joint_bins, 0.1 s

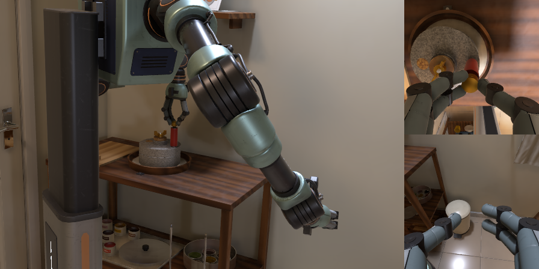R joints -50 65 95 1 30 126, 356 -411 988, 72 51 -47, 61 -79 7, 27, tips 0 -22 145, 12 21 147, -12 21 146. L joints 1 40 112 41 -108 128, 405 393 1046, -2 3 -100, 42 -91 -3, 12, tips 0 15 144, 12 -13 146, -12 -14 146. Torso joints 904. Base. Camera -490 -1220 1490, 52 82 -26, 85 -52 5

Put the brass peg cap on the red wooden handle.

128 128 128 128 128 128 54 128 128 128 128 128 128 128 128 128 128 128 128 128 129 128 0 128 128 128 128 128 128 128 128 128 128 128 128 128
